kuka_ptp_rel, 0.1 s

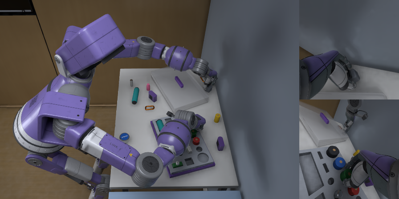R joints 102 31 -88 94 59 -51 24, 563 -12 60, 1 -4 -100, 70 71 -2, 29, tips 15 22 125, 24 66 125, 6 66 125, -10 43 56. L joints 98 33 -76 57 37 -70 78, 691 312 39, 0 0 -100, -71 -71 0, 46, tips 15 -16 124, 24 -77 126, 6 -77 126, -10 -40 66. Torso joints 380. Base. Camera 350 -761 1141, 1 66 -75, 100 -1 0

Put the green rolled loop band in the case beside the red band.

R: PTP_REL {A1 0.40, A2 -0.05, A3 -1.00, A4 -0.20, A5 0.05, A6 0.77, A7 0.38}
R: GRIP(14.1)
R: SET_thumb({thumb_x -0.2, thumb_y -5.5, thumb_z 1.1})
R: SET_index({index_x 0.2, index_y 2.1, index_z 1.0})
R: SET_middle({middle_x 0.1, middle_y 2.9, middle_z 1.3})
L: PTP_REL {A1 -0.20, A2 -0.14, A3 -0.07, A4 -0.32, A5 -0.09, A6 0.32, A7 0.07}
L: GRIP(35.7)
L: SET_thumb({thumb_x -0.1, thumb_y -3.1, thumb_z 0.0})
L: SET_index({index_x 0.0, index_y 2.5, index_z 0.0})
L: SET_middle({middle_x 0.0, middle_y 3.0, middle_z 0.0})
